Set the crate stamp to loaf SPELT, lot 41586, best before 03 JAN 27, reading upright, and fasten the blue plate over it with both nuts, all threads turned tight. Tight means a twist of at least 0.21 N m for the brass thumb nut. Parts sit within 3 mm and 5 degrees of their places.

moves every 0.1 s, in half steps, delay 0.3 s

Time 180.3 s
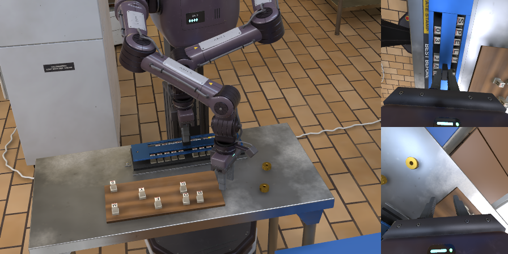C534 R515770569500600500453500412044e454670598 L483765624500600500520500402014e550670638

L501508503
L501508503
L501506503
L501506503
L501508503
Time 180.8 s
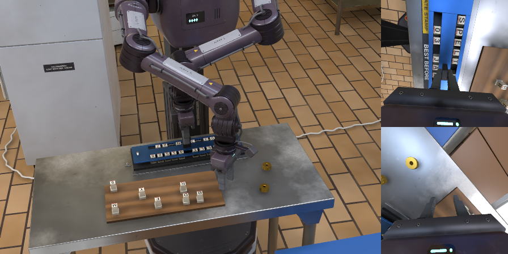C534 R515770569500600500453500412044e454670598 L484768624500600500520500402014e550671638

L501508503
L502504505
L503500504
hold
L501498503
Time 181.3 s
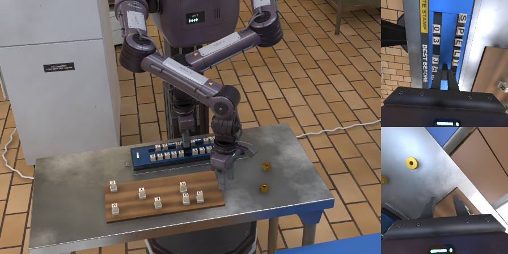C534 R515770569500600500453500412044e454670598 L484771624500600500520500402014e549673639

L501498503
hold
L501500503499500502512
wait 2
L501500503500500500500
hold
